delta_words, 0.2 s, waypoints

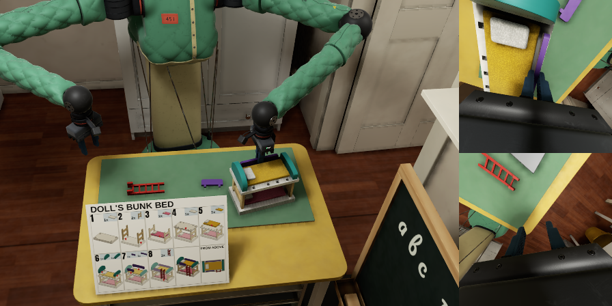R -432 1130 1126, 0 100 1, -58 1 -82, 42. L 157 1197 1160, 1 100 0, -33 1 94, 8. Base. Camera 1360, 3 71 70, 100 -4 0

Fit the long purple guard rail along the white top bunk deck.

R near 1 L right 1 down 1 tipaway 0 open 11 B500500500
